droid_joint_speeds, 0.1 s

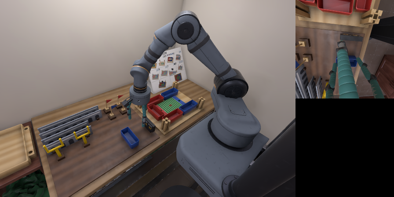R joints 47 -89 42 108 -10 35 74, 440 125 121, 0 -1 -100, -66 -75 1, 88. Torso joints 915. Base. Camera -6 460 719, 59 -51 -63, -61 -79 6

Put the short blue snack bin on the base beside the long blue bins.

[-0.39, -0.11, 0.23, -0.31, 0.01, 0.07, 1.27, 0.31, -0.001, 0.000, 0.000, 0.00]
